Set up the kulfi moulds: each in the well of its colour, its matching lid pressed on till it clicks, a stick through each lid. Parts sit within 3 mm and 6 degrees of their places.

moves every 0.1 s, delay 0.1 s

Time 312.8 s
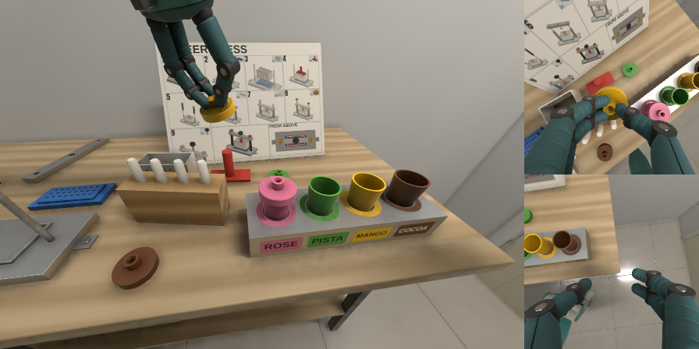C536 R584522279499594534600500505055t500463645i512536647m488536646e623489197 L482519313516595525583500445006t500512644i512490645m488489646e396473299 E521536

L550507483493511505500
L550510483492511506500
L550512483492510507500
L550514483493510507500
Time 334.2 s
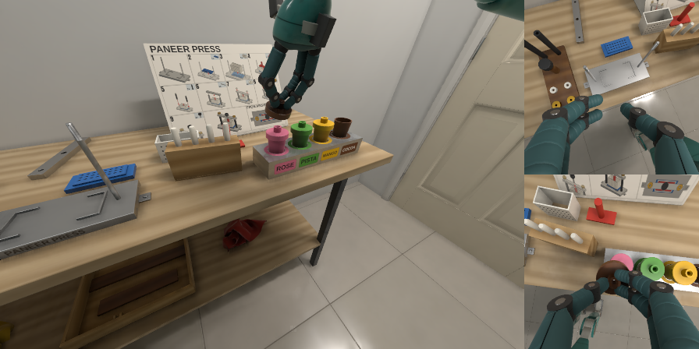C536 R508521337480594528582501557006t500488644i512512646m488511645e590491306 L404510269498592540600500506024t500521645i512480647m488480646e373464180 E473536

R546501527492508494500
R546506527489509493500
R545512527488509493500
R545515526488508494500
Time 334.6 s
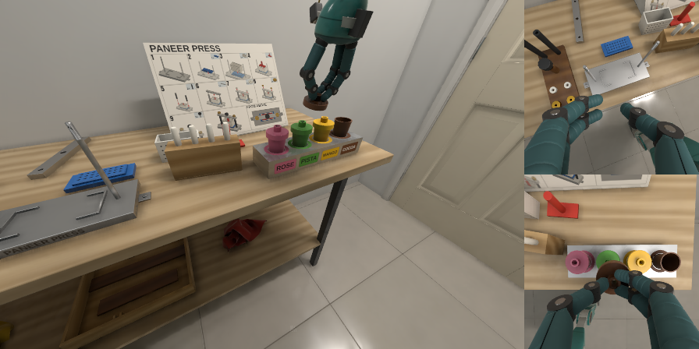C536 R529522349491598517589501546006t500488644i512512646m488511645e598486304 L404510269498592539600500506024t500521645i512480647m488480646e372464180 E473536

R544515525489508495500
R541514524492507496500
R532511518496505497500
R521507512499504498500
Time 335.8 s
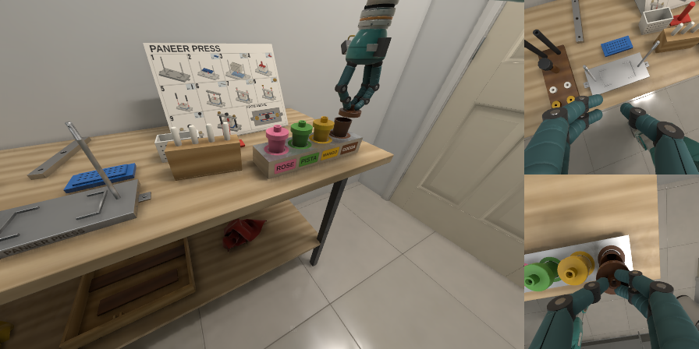C536 R553531365500600502595499531006t500488644i512512646m488511645e598485304 L404510269498592539600500506024t500521645i512480647m488480646e372464180 E473536

R497510506
R499510502
R500510500
R500510500
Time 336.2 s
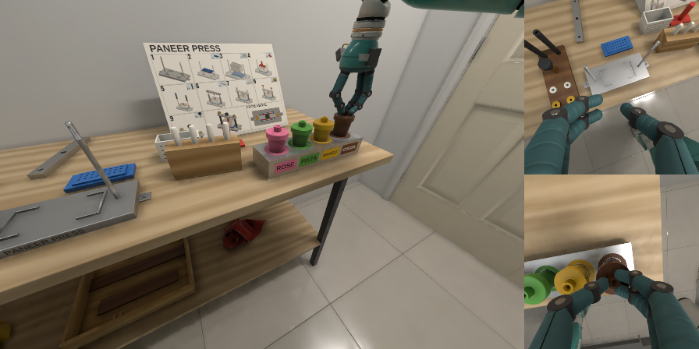C536 R552535367500600502595499531006t500488644i512512646m488511645e596487305 L404510269498592539600500506024t500521645i512480647m488480646e372464180 E473536

R500509500
R500509500
R500511500500500500500
R500512500
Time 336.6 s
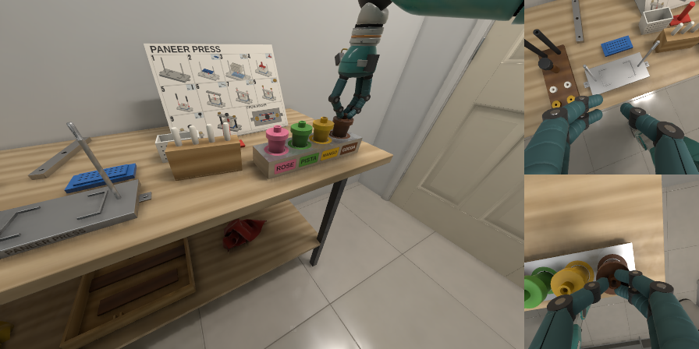C536 R552537367500600503595499531006t500489644i512512646m488511645e596488305 L404510269498592539600500506024t500521645i512480647m488480646e373464180 E473536

hold
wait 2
R501504500t500510496i500491497m500492498
R501498500t500503499i500497499m500497499
R501497500t500499500i500501500m500501500
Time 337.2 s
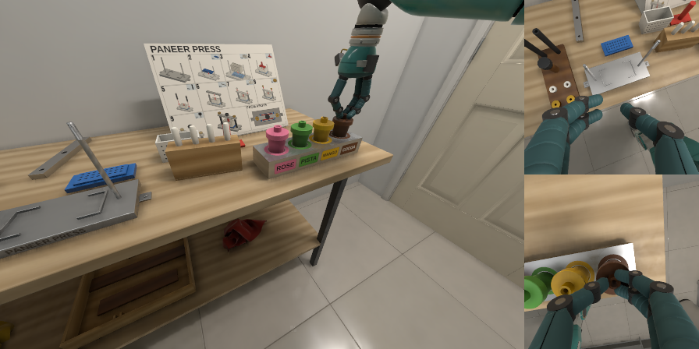C536 R552537367500600503595499531006t500488644i512512646m488511645e596488305 L404510270498592539600500506024t500521645i512480647m488480646e373464180 E473536

Rt500498500i500502500m500502500
Rt500497500i500503500m500503500
Rt500496500i500504500m500504500
Rt500494500i500506500m500507500
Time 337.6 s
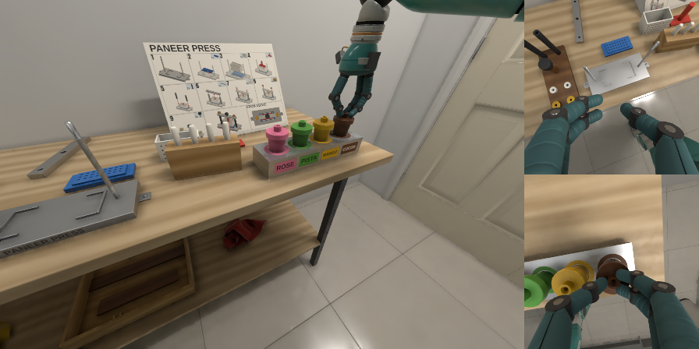C536 R552536367500600503595499531011t500486645i512515646m488513646e596488305 L404510269498592539600500506024t500521645i512480647m488480646e372464180 E473536

hold
Rt500496501m500504501
R500499500m500502501
R499495500t500498501
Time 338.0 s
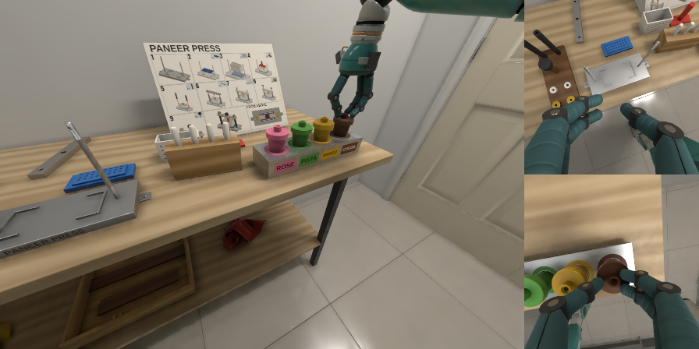C536 R552536367500600503595499531023t500480645i512520646m488520646e596488305 L404510269498592539600500506024t500521645i512480647m488480646e372464180 E473536

R496485499t500499500
R491478498500499500500
R480481494500495501500
R469490490501491501500e490497505
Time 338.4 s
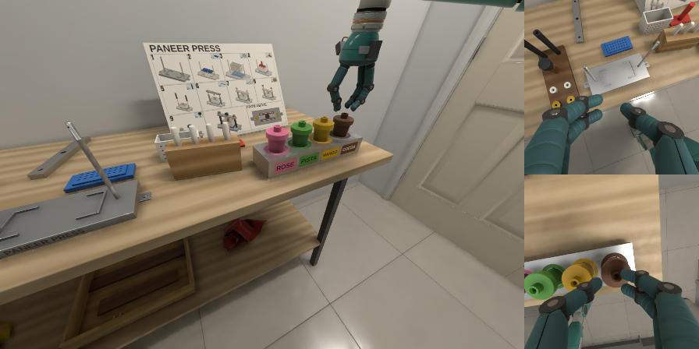C536 R550530366500600503595499532025t500478645i512520646m488521647e595486305 L404510269498592539600500506024t500521645i512480647m488480646e372464180 E473536

R461496487501486501500
R457497486501484502500
R454500485501484502500
R452501485502484503500
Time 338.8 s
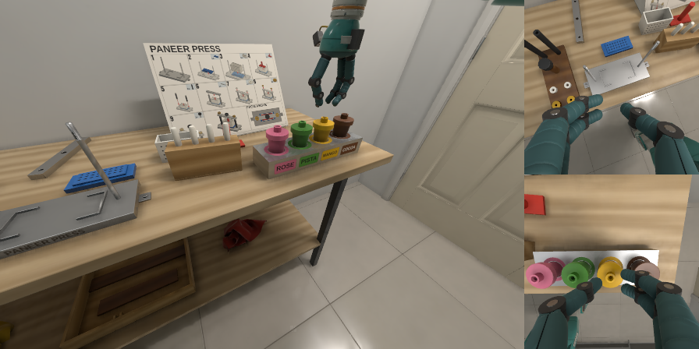C536 R534527361497600504587500549025t500478645i512520646m488521647e589486308 L404510269498592539600500506024t500521645i512480647m488480646e373464180 E473536

R451501484502484503500
R452501484502484502500
R452501484502484502500
R451501484501484502500
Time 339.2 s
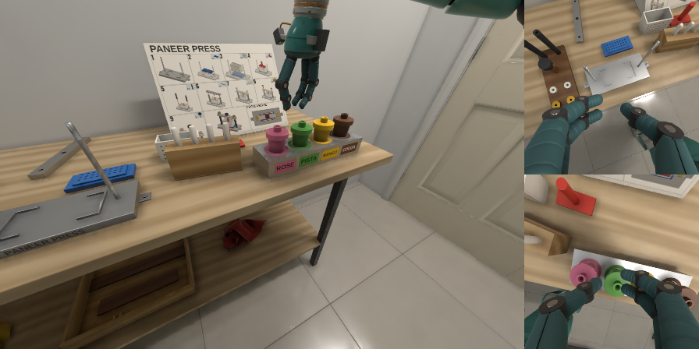C536 R513527354493600506572501569025t500478645i512520646m488521647e578489311 L404510269498592539600500506024t500521645i512480647m488480646e373464180 E473536

R451501485501484502500e468500505
R452501485502484502500
R455500485502485502500
R460500487501487502500
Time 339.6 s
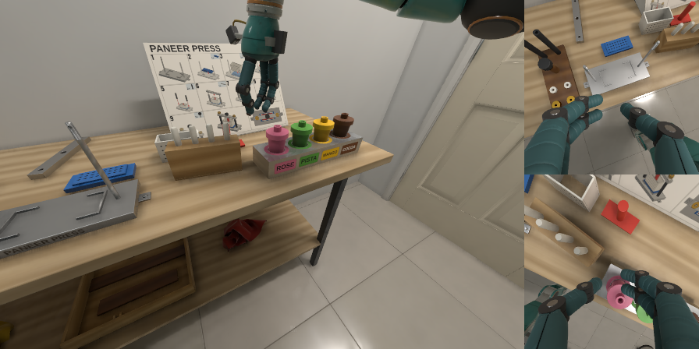C536 R491528347488599506553501585025t500478645i512520646m488521647e564489313 L404510269498592539600500506024t500521645i512480647m488480646e372464180 E473536

R470501490501490502500
R481501494501494501500
R491500497
hold
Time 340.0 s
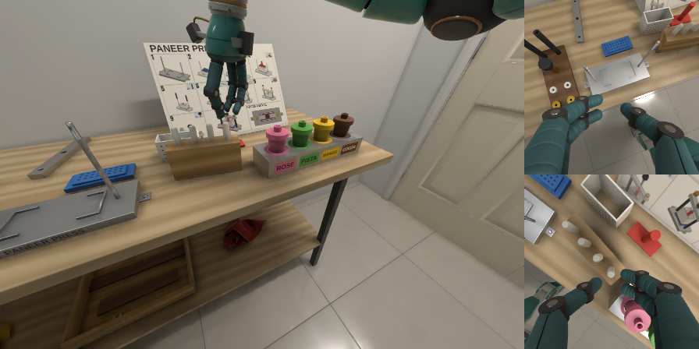C536 R477528343486599506539500592025t500478645i512520646m488521647e554490313 L404510269498592539600500506024t500521645i512480647m488480646e373464180 E473536

hold
R501502500m500499500
R500512500t500505500i500496500m500495500
R500522500
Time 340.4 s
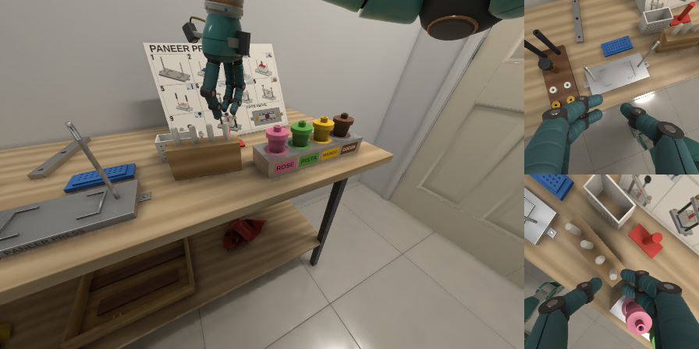C536 R477528343485599506539500592025t500478645i512520646m488520647e553490313 L404510269498592539600500506024t500521645i512480647m488480646e372464180 E473536

R500525499500499500500i500496500m500495500
R500521500t500505500i500496500m500495500
R500513500t500505500i500496500m500495500
Rt500505500i500496500m500495500
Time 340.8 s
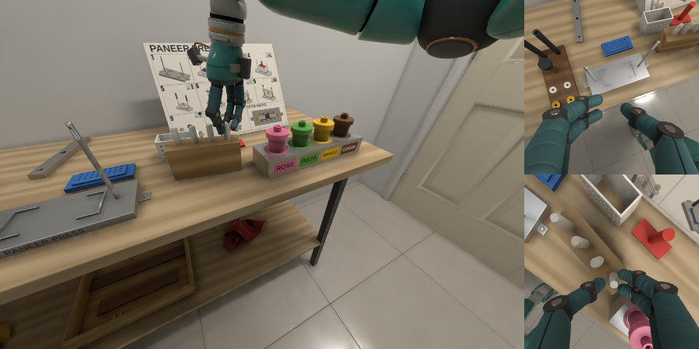C536 R477538343486599506538500592015t500483645i512516646m488515647e554495311 L404510269498592539600500506024t500521645i512480647m488480646e372464180 E473536

Ri500496500
Ri500499500
Rt500505498i500496499m500495498
Rt500509496i500494497m500493497
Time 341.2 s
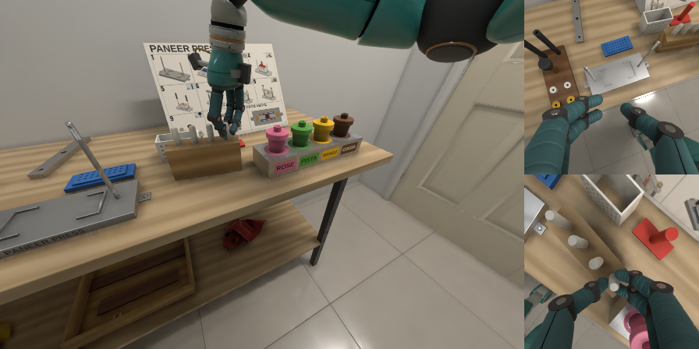C536 R476539343485599506538500592007t500488646i512513647m488511647e554495311 L404510269498592539600500506024t500521645i512480647m488480646e372464180 E473536

Rt500510496i500493497m500493497
Ri500492497
hold
hold
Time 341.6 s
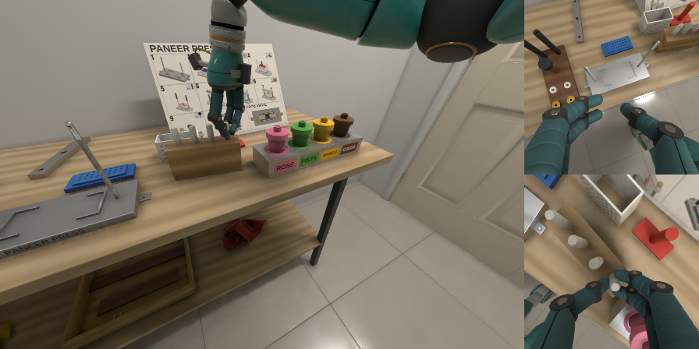C536 R477539342485599506538500592002t500490644i512512646m488508646e554495311 L404510269498592539600500506024t500521645i512480647m488480646e372464180 E473536

R500497500t500507497
R500492500
R500483500m500496499
R500474501t500506497m500497499
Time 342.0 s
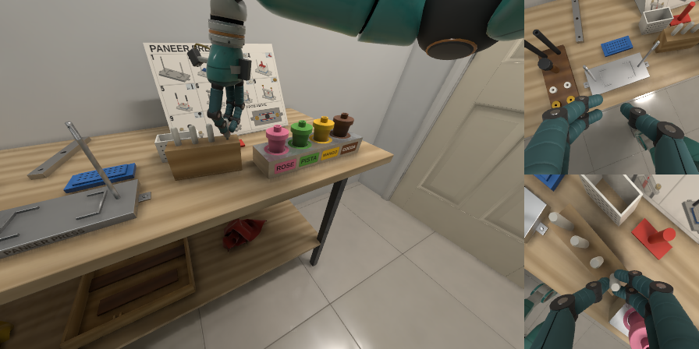C536 R477536342486599506538500592002t500490645i512512646m488508645e554494311 L404510269498592539600500506024t500521645i512480647m488480646e372464180 E473536

R500466501i500493497
R501463500499500500500t500506498i500493498e498478505
R508464500
R518468501500501500500
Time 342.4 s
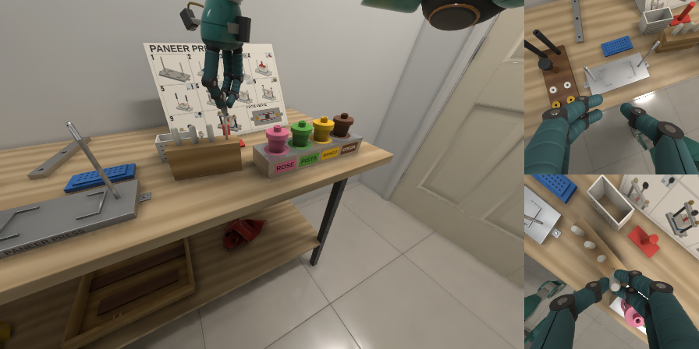C536 R477521342485599506538500592002t500490645i512512646m488508646e553487313 L404510269498592539600500506024t500521645i512480647m488480646e373464180 E473536

R530477502500505500500e527486503
R540484502500510500500t500505498i500495498m500498500e539485502
R545489501499511500500t500504498m500499500e542490499
R544493501499509500500
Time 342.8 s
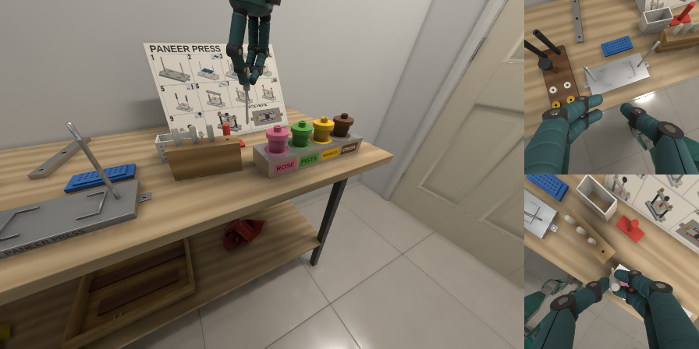C536 R492512343486599508547500588002t500490645i512512646m488508646e564480315 L404510269498592539600500506024t500521645i512480647m488480646e373464180 E473536

R534494501500507500500t500503499i500496499m500499500
R523496500500504499500t500502499
R512498500500502499500i500497499m500500499
Rm500500499
